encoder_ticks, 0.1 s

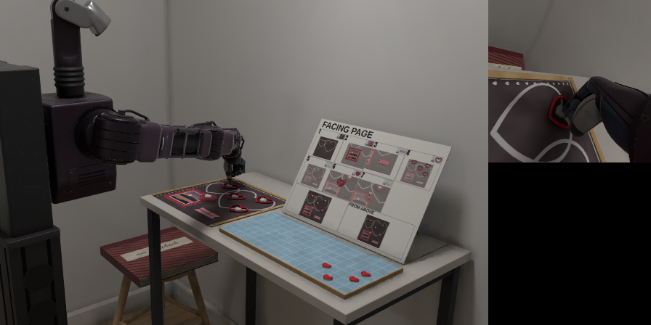R joints 77 -7 -91 33 79 -42 6, 651 123 16, 2 1 -100, 80 60 2, 0, tips 18 37 68, 15 39 104, 5 36 63, -9 34 55, -19 33 50. Torso joints 597. Base. Camera -481 -1122 564, 67 69 -27, 72 -69 1
2928,1965,1015,2424,2942,1572,2114,0,18,37,68,15,39,104,5,36,63,-9,34,55,-19,33,50,597,0,0,2048

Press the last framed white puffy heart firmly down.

2929,1959,1021,2407,2948,1569,2097,0,19,38,68,14,40,105,5,36,63,-9,34,55,-19,33,50,597,0,0,2048
